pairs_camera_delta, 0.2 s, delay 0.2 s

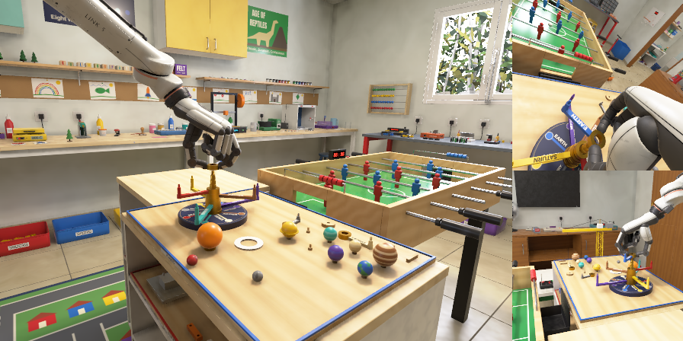R -116 0 826, -2 97 24, 100 1 4, 12, tips 25 44 154, 25 90 156, 9 64 89, -14 61 79, -31 59 72. Base. Camera 1101, 2 -98 -21

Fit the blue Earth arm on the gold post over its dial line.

position x=+0 y=+34 z=+6 rotation rx=-0.1 ry=-3.1 rz=-1.3 grip=-12 thumb thumb_x=+1 thumb_y=+19 thumb_z=-8 index index_x=+4 index_y=-20 index_z=-10 middle middle_x=+0 middle_y=+0 middle_z=+0 ring ring_x=+0 ring_y=+0 ring_z=+0 little little_x=+1 little_y=+0 little_z=+0 | base forward=+0 left=+0 turn_left=+0.0
